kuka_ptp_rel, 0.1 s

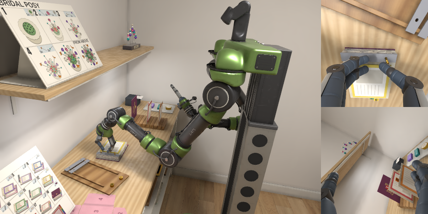R joints -10 -49 139 -146 -53 -93, 317 -354 292, 58 -79 17, -35 -43 -83, 126, tips 0 -81 142, 12 79 143, -12 79 143. L joints -17 23 92 -7 -75 -162, 634 49 64, 0 -9 -100, 100 -1 0, 19, tips 0 18 145, 12 -19 147, -12 -18 146. Torso joints 564. Base. Camera 155 1094 760, 17 -92 -36, -98 -20 6

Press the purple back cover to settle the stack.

R: PTP_REL {A1 -0.04, A2 -0.01, A3 0.01, A4 0.02, A5 -0.02, A6 -0.05}
L: GRIP(22.0)
